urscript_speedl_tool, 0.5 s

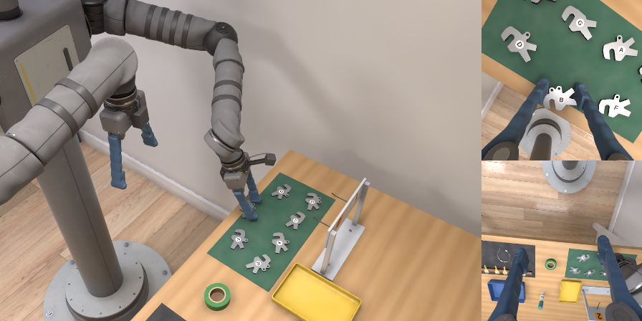R -223 673 686, 0 100 0, 34 0 94, 124. L 44 947 789, 31 95 -6, -21 0 -98, 47. Camera 965, 1 70 72, 100 -1 0

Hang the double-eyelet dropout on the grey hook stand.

speedl(in_tool([0.000, 0.000, 0.000, 0.00, 0.00, 0.00]), a=5) # right
rq_move(0) # right
speedl(in_tool([-0.012, 0.002, -0.004, -0.18, 0.00, 0.56]), a=5) # left
rq_move(158) # left
